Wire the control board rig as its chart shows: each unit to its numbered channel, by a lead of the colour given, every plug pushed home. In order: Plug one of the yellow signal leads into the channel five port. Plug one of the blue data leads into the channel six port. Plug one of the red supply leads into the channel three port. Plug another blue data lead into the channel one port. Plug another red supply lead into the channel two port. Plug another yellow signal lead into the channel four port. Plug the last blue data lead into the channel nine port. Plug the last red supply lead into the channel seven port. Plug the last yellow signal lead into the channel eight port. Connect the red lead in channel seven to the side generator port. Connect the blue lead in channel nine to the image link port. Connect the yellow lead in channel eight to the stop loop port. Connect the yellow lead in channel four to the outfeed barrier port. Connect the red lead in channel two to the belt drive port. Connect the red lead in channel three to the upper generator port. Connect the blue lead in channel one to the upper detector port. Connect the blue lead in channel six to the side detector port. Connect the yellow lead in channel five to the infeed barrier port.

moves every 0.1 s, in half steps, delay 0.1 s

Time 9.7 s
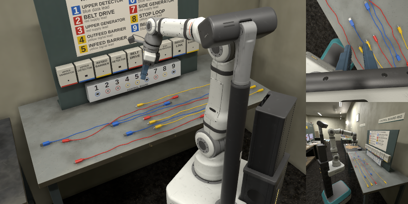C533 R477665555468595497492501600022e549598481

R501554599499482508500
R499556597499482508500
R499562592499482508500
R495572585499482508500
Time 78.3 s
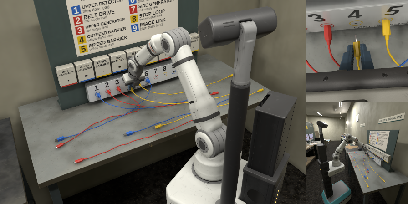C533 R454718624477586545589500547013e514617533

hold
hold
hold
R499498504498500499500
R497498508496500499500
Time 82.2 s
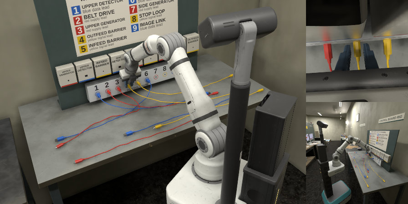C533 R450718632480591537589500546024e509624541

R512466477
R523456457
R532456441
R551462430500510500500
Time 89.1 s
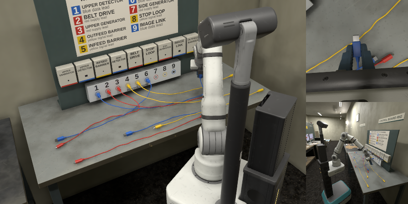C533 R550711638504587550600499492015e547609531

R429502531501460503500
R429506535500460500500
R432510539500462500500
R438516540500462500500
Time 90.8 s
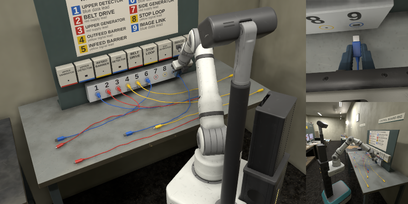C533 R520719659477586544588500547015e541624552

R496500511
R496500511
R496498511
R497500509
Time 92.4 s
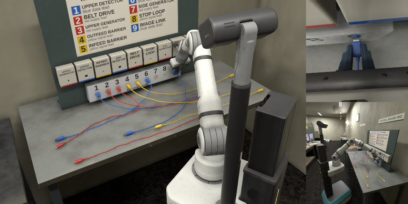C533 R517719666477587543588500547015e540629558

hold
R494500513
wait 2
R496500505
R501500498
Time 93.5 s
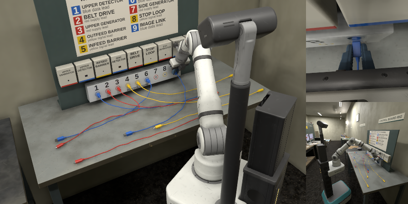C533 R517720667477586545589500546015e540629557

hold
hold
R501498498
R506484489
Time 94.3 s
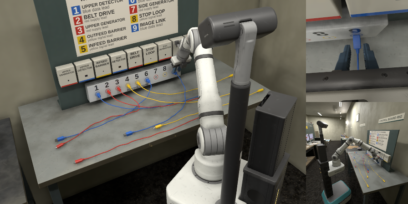C533 R520714662477587544589500546024e541624552

R535474427500524500497
R529486425500534500500
R525492426498538499500
R518496426498540499500
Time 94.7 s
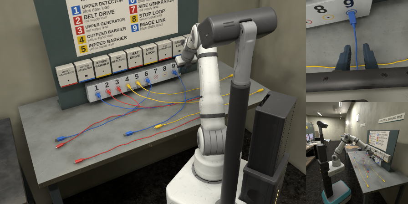C533 R527708647483586548594500533021e543613538

R516500427500540500500
R513502424500540500500
R511502423498540499500
R509502423498542499500
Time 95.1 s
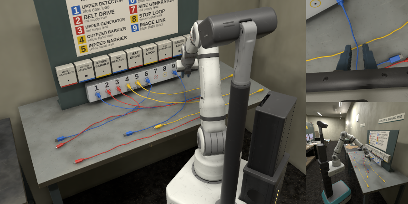C533 R530708631497586550600500505021e542606525

R508504425498542499500
R509506423500542500500
R509506423500540500500
R509504423500540500500
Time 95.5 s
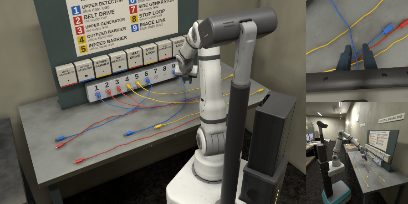C533 R532709616512586549597500477021e541602514

R509504423498542499500
R510506421498542499500
R510508421498540499500
R511510422500540500500
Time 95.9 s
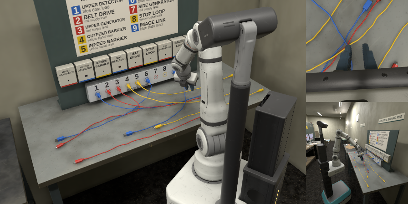C533 R534710599525587543586500450021e540600505

R513514422500540500500
R516520425498540499500
R519526430498540499500
R520528439500536500500
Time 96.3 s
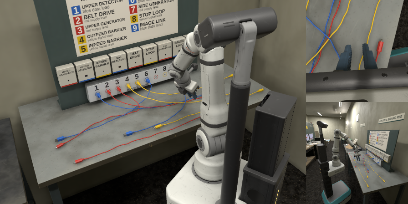C533 R537713583536586535569500428021e541599499

R521528450500530500500
R519528462499522502500
R518526472498514499500
R511516485498508499500
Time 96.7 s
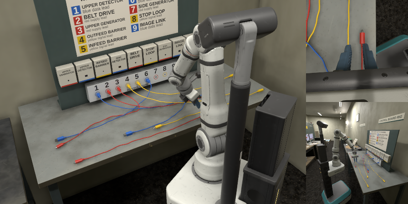C533 R541718573543587526552500414021e541599499

hold
hold
hold
R505514504
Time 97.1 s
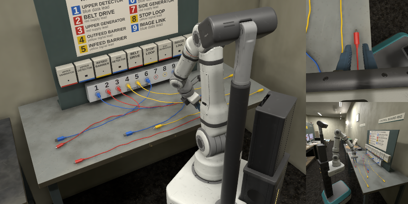C533 R543721571544587524548500412021e540600500

R513528506500502500500
R518540510
R520542511500504500500
R520540511
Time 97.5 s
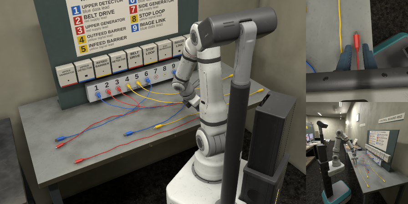C533 R545727572544587523547500412021e539601506

R516534509
R513526506
R509518503
R506510502
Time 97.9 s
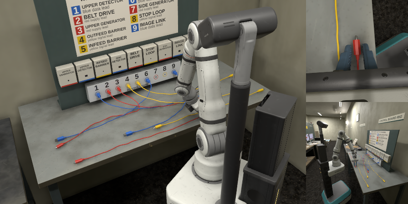C533 R548733574544587523546500411021e537603514

hold
R500500500
R500500500502500501479
hold
R500498500500500500500
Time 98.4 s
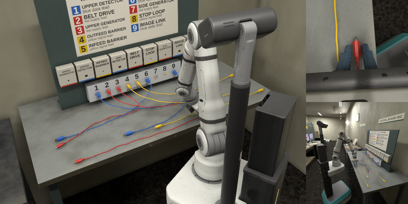C533 R549734574544587523546500411021e537603516

hold
hold
hold
R497480503
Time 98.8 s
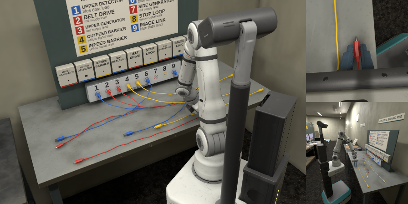C533 R549734574544587523546500411013e537603515

R492460510500498500500
R488448517500488500500
R484446524500476500500
R477446530500468500500
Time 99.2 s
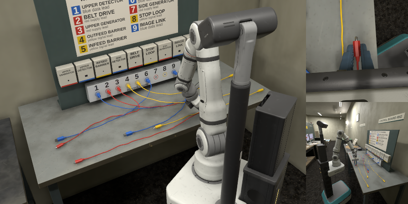C533 R548727576543587525549500413013e539601510

R470446539500464500500
R465452547500462500500
R459460554500460500500
R456472557500460500500
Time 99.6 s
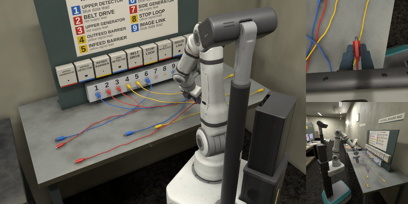C533 R542717584536587534569500428013e541600502

R453482560502462501500
R452490562502462501500
R452494562500460500500
R453496560500460500500
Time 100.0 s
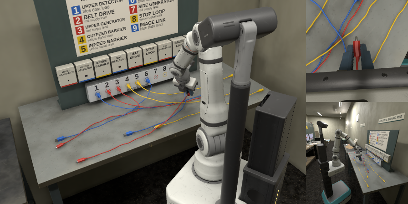C533 R532712596525586543586500450013e540600504

R453496560502462501500
R451496559502462501500
R451496559499462502500
R451498559499460502500
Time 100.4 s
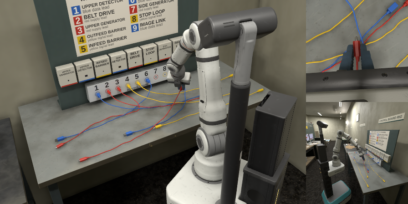C533 R522711608513586549597500475013e538602511

R450498561502460501500
R451500559502460501500
R453502560500462500500
R455506559500462500500
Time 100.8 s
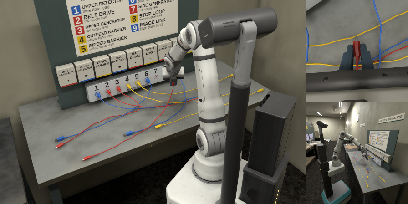C533 R511711620499586550600500503013e535605520

R455510559502460501500
R456516557502460501500
R460518556500462500500
R464522551500468500500
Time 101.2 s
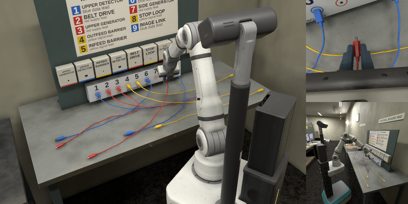C533 R502713633485586548595500530013e533610531

R470522547502476501500
R477522539502486501500
R483518532
R489512520
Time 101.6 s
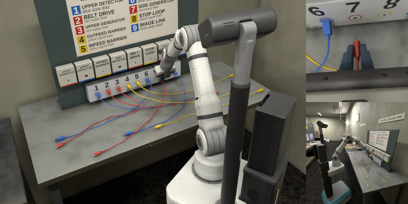C533 R495718642477586545589500546013e531617541

hold
hold
hold
hold
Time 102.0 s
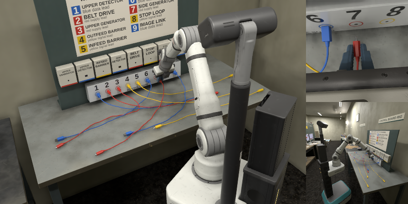C533 R494719645477586545588500547013e530619544

R499500504
R497500508
R496500511
R494498511
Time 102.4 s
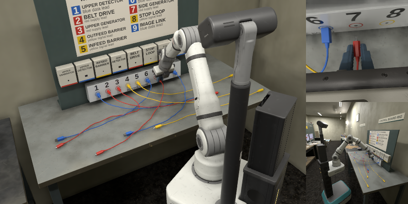C533 R494720646477586545588500547013e530619544

R494498511
R497500509
R496500511
R497500509
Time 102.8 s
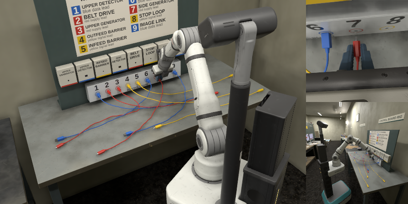C533 R493719648477586545588500547013e529620546

R495500509
R494498511
R494498511
R494500511
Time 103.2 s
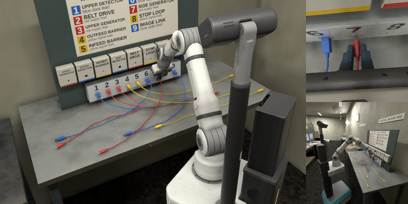C533 R492719650477586545588500547013e529621547

R494498511
R494498513
R493500515
R493500515
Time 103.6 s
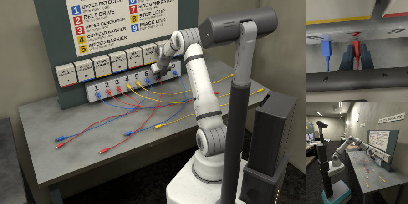C533 R491719652477587544588500547013e528623549

R492500516
R490500518
hold
hold
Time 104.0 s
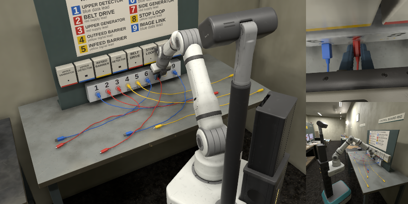C533 R490719653477587544588500547013e528624550

R499500504
R501500498
hold
hold
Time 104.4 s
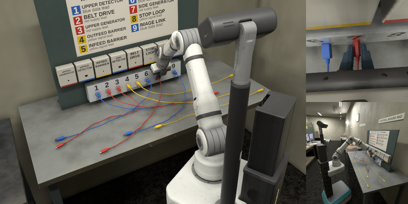C533 R490720653477586545588500547013e528623549

R501498498498500499511
hold
hold
hold
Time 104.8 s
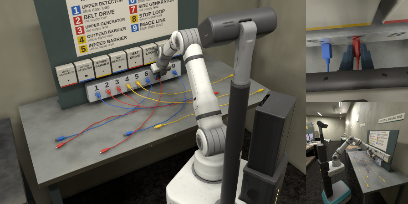C533 R490720653477587544588500547017e528623549

hold
hold
R501498498
R506484489
R512468477
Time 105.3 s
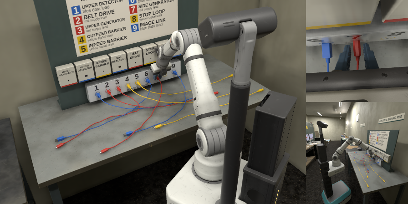C533 R491719652477587544588500547024e528623549

R522456459
R531456445
R546462431500508500500
R563472426500520500497
